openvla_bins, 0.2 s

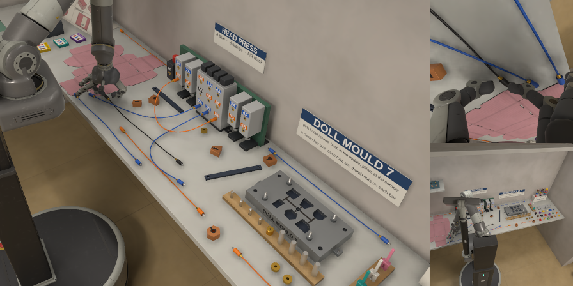R -469 -210 1840, -13 59 80, -99 -15 -5, 25, tips 0 -25 158, 30 125 157, 0 23 160, -30 125 157. Base. Camera 1107, 6 -75 -66

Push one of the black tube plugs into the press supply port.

127 138 135 128 128 128 41 128 128 128 128 128 128 128 128 128 128 128 128 128 128 128
